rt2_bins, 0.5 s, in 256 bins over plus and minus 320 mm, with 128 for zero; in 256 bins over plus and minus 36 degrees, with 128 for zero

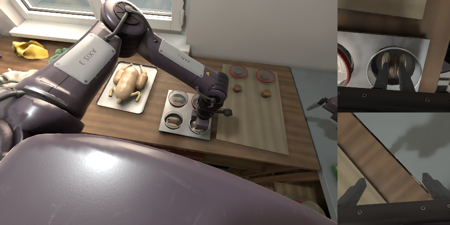R 580 -501 122, 25 -13 -96, -48 -88 0, 110. L 412 -22 34, 0 0 -100, -99 -14 0, 18. Base. Camera 117 19 662, 44 16 -88, 34 -94 0

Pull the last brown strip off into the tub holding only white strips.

0 128 128 128 128 128 128 0 132 128 130 128 128 128 213 128 128 128
